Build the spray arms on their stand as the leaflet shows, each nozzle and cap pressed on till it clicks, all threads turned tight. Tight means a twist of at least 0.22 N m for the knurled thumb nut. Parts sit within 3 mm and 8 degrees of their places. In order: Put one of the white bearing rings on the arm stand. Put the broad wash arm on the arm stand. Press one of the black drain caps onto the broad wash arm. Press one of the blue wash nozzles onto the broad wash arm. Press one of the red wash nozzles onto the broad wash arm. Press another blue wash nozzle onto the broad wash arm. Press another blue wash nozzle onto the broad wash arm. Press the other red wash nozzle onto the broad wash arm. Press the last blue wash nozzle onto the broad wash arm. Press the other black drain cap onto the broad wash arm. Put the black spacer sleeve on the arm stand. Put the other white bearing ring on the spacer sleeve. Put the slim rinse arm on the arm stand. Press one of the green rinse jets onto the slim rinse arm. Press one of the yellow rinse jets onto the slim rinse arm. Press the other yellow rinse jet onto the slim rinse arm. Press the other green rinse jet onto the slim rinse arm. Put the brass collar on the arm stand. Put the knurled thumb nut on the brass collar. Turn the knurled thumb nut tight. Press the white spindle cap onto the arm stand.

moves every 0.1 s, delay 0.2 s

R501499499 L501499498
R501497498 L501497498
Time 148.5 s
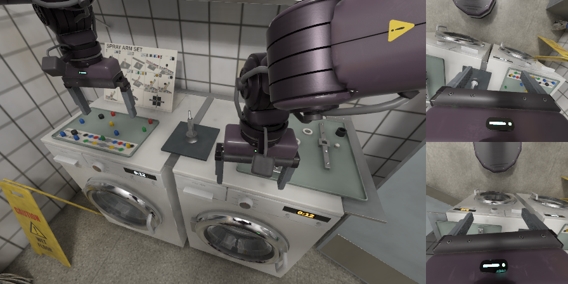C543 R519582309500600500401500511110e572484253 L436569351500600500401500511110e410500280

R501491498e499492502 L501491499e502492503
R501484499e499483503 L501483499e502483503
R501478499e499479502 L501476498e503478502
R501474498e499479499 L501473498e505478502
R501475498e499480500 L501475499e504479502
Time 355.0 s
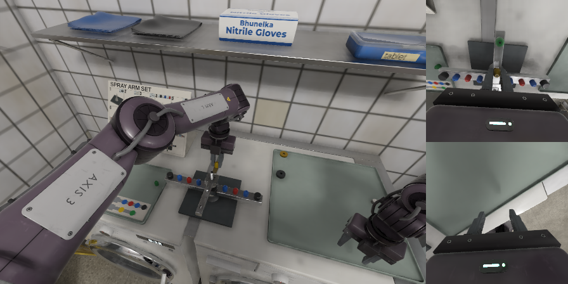C543 R600652299500600500570500429055e631551240 L503638368496599489596501473015e470550312

L500507497499500499500
L500507497498500499500
L500508497497500500500
hold
hold
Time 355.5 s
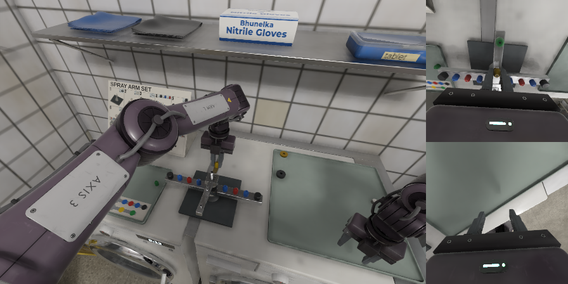C543 R600652299500600500570500429055e631551240 L503639368496599487596500473015e472552311

L500507497500501499500
L500508497
L500508497500500499500
hold
hold
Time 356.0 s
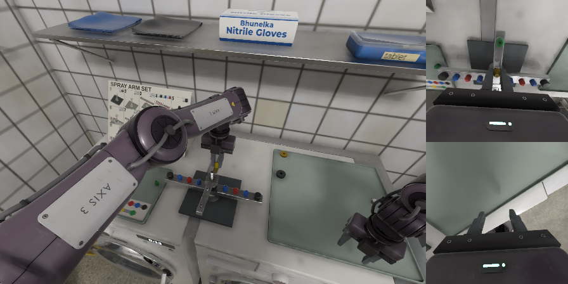C543 R600652299500600500570500429055e631551240 L503639368496599486596500473015e475553310

L499506496503500498500e479495508
L499503496507500497500e458484514
L499499495508500496500
L499495495508500496515
L499495495506500497500
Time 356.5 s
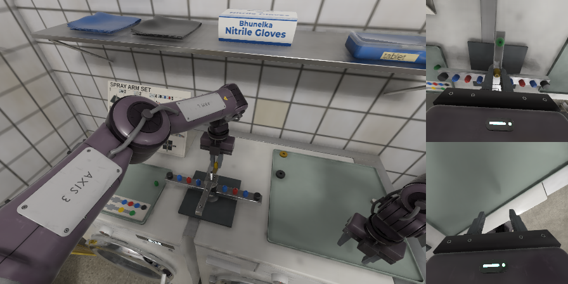C543 R600652299500600500570500429055e630551240 L503639368497600492596501473015e465549313

L499496495
hold
hold
hold
hold
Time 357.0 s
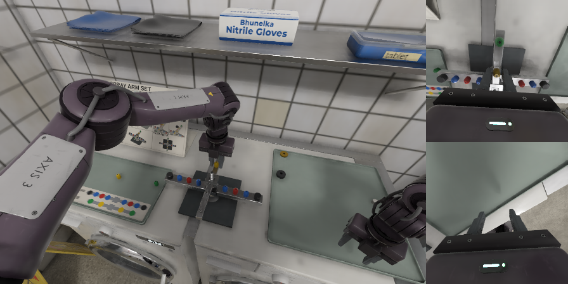C543 R600652299500600500570500429055e631551239 L503637367501600501596500473030e453545315

L496498492
L492495482
L481492482
L470493489
L462497503
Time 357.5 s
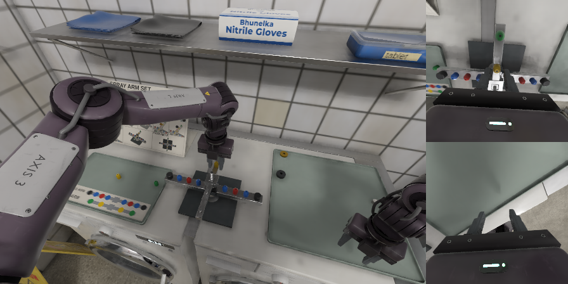C543 R600652299500600500570500429055e630551239 L502636363501600500596499473030e448543315

L457500517
L455503524
L455504525
L453504521
L452503516
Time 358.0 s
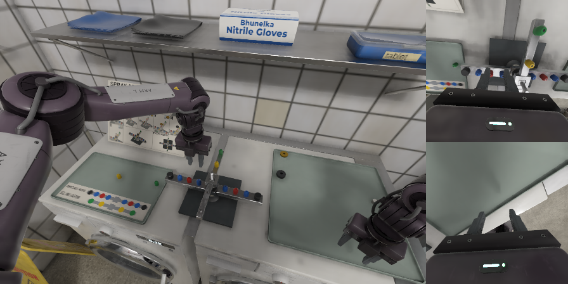C543 R600652299500600500570500429055e631551239 L482635368501600500596499473030e434542314

L450503511
L448504507
L448504504
L448504502
L449504499500501500500
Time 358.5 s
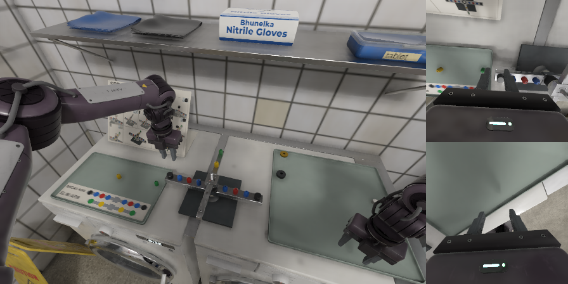C543 R600652299500600500570500429055e631551239 L455638376501600500596499473030e424543312

L449504497
L449505496
L449507495
L450510495e486511494
L451513496e489518496
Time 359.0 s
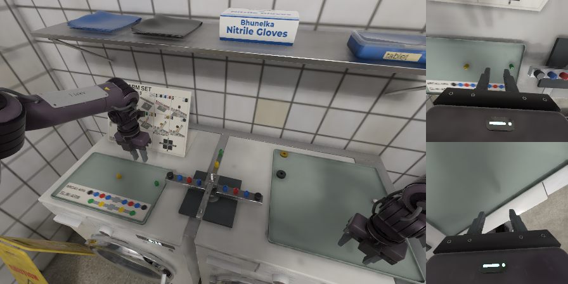C543 R600652299500600500570500429055e631551239 L427640376501600500596499472030e412544307

L457519496
L465525496
L478525497e505523505
L492522498
L499514498
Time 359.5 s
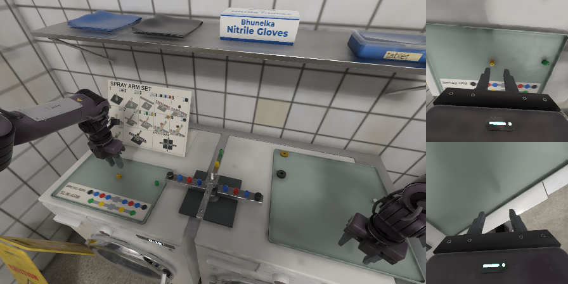C543 R600652299500600500570500429055e631551239 L403650375501600500596499472030e406552305

L500505498
hold
L500499498
hold
hold
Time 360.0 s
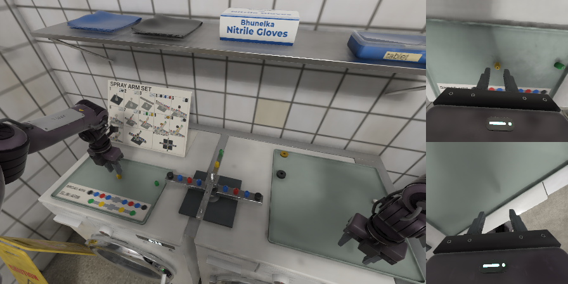C543 R600652299500600500570500429055e631551239 L401657374501600500596499472030e407557305

L501506498
L502513499500500501500
L501517499
L500516499
L500512498
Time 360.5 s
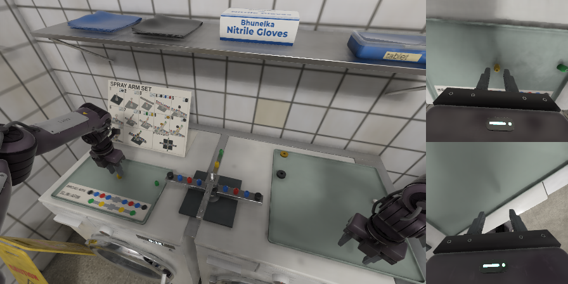C543 R600652299500600500570500429055e631551239 L401661375500600500596500472030e408559306

L500508498
hold
hold
L500499498501500500470
hold
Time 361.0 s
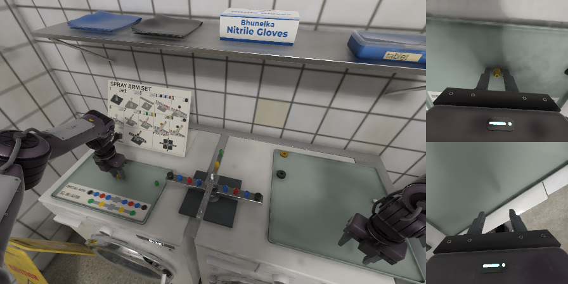C543 R600652299500600500570500429055e631551239 L401666375500600500596500472030e411564307

L500499498500500500500
hold
hold
hold
hold
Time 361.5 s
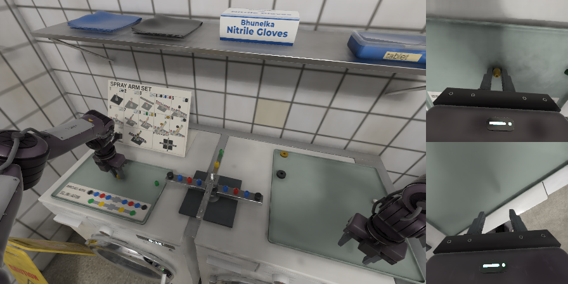C543 R600652299500600500570500429055e631551239 L401666375500600500596500472016e411563307

L502492497
L505484496
L517479491
L531477485
L541477482
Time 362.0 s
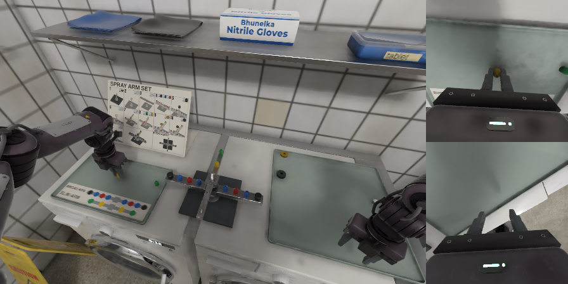C543 R600652299500600500570500429055e631551239 L403662374500600500596500472015e409561306

L545479481
L547480480
L547481481
L546482481
L546482480499499500500
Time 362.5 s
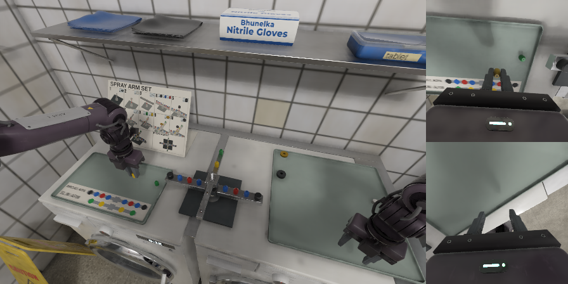C543 R600652299500600500570500429055e631551239 L427650365500600501596500472015e400552301

L547482480e512491508
L547482481e517485510
L546482480e518485510
L547481480e521482510
L547482480e525482511
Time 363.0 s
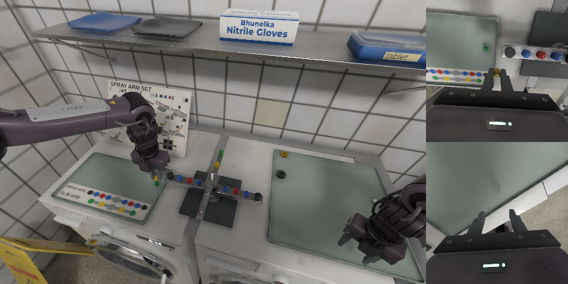C543 R600652299500600500570500429055e631551239 L453641355499600500596501473015e404547303

L546482481e530481511
L546483481e531483510
L546483481e530488509
L545484481e532486507
L541488482e534487506
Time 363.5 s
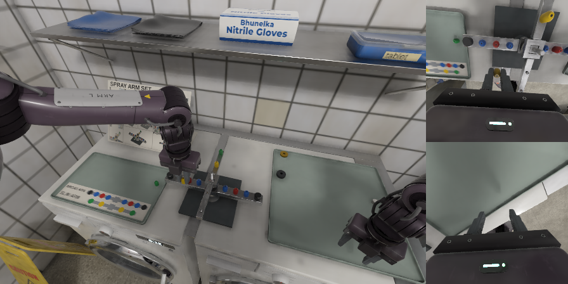C543 R600652299500600500570500429055e631551239 L479631345499600500596501473015e417537309

L530495487e526495505
L516502492500499499500
L505504497
hold
hold
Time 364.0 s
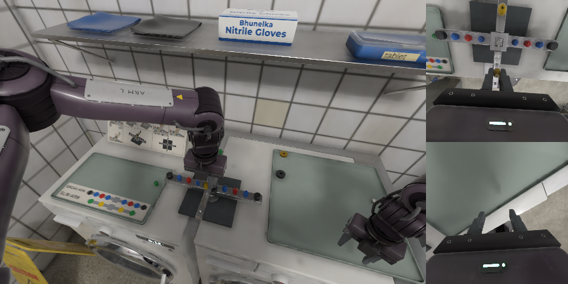C543 R600652299500600500570500429055e630551240 L495628338500600500596500473015e430533312

L499499498
L500500498
L499506499
L498512500
L498513499
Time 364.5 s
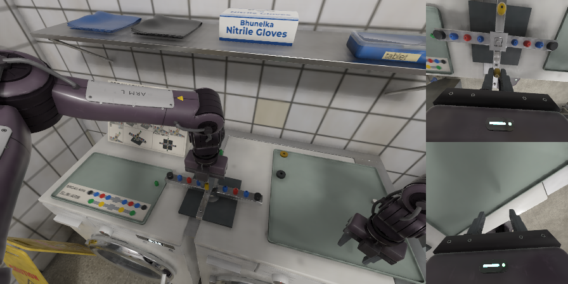C543 R600652299500600500570500429055e631551239 L496629338500600500596500473015e431533312

L499511499
L499508499
L499505499
L499504499
L499503499501500500500
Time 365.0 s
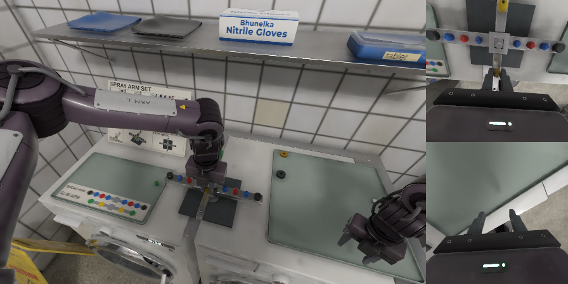C543 R600652299500600500570500429055e631551239 L495635338500600500596500473015e432537313

L498506499503500499500
L498508498507500498500
L498507498508500498500
L499505498507500498500
L499505498504500499500
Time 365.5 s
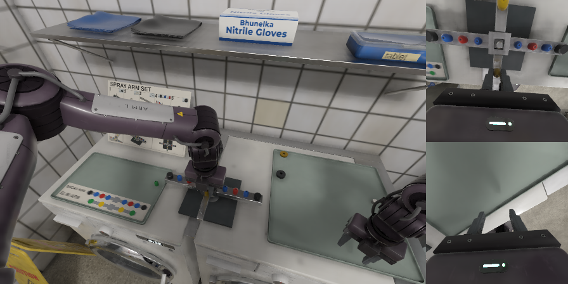C543 R600652299500600500570500429055e631551239 L495638338501600507596500473015e430538313

L499505499
hold
L500505499
hold
hold
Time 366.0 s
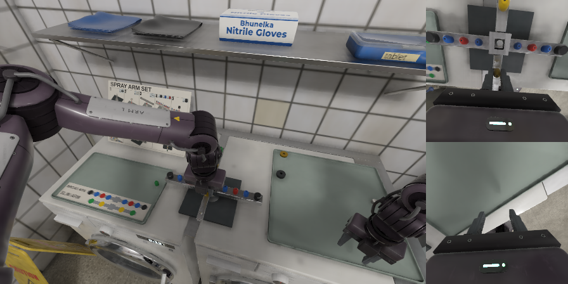C543 R600652299500600500570500429055e631551240 L495638339502599512596501473015e429538313

L500505498500500499500
L500506498501500498500
L500507498501500498500
L500508498
L500507498500501499500
hold
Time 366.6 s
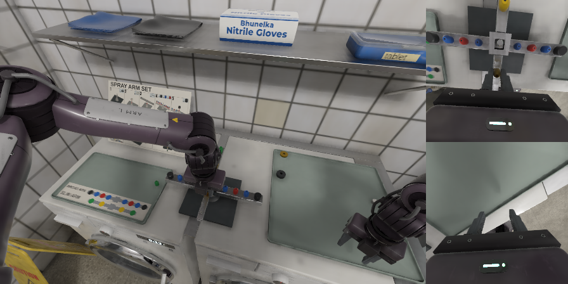C543 R600652299500600500570500429055e631551240 L495639339504599514596500474015e428539313

hold
hold
L500504498495500501500
L500500499490500502500
L500497499489500502500
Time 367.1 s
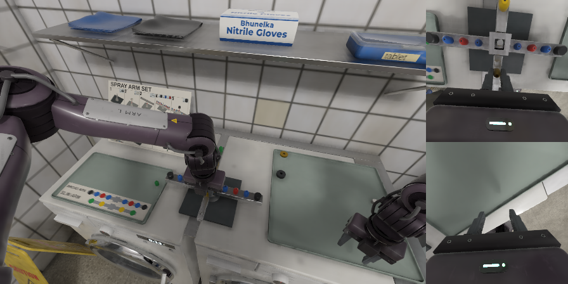C543 R600652299500600500570500429055e631551240 L495639339504599514596500473015e428539313

L500495499491500502515
L499496499495500501500
L499497498498500500500
hold
hold
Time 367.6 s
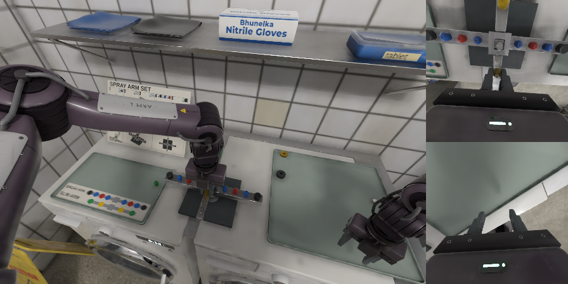C543 R600652299500600500570500429055e631551239 L495637338500600499596500474023e432538313

hold
L499499500
L499492500
L497485500500499500500
L488480504500495500500
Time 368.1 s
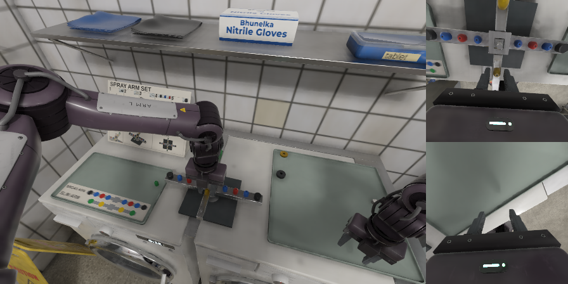C543 R600652299500600500570500429055e631551239 L495637338500600499596499474030e432538313

L478480509500491500500
L469484515500487500500
L463490518500483500500
L461494519500482500500
L460497519500483500500
